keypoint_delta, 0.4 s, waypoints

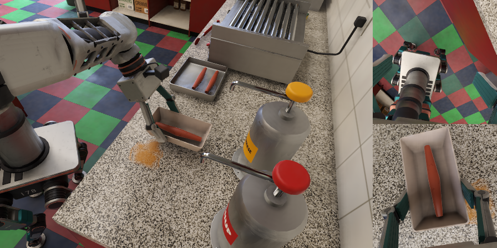R -18 477 430, 46 87 -17, -37 1 -93, 91. L -281 323 677, 0 100 0, 39 0 -92, 144. Camera 540, 5 74 67, 100 -6 0

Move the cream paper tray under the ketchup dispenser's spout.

R506505354499501492501499501 L500500500500500500500500500
